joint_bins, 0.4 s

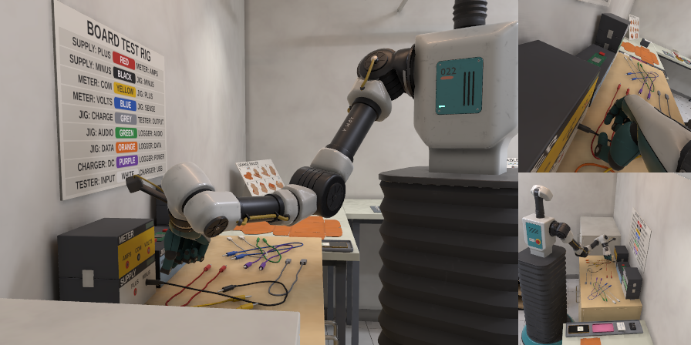R joints 32 11 62 -27 -115 142, 450 -443 932, 15 -26 -95, -88 -48 0, 7, tips 17 31 107, 18 63 108, 6 44 74, -10 40 66, -22 40 59. Torso joints 449. Base. Camera 1016 214 1198, -79 -61 -8, -61 79 -1

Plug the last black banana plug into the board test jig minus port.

128 128 129 128 128 128 17 128 128 128 128 128 128 128 128 128 128 128 128 129 127 129 128 128 128 128
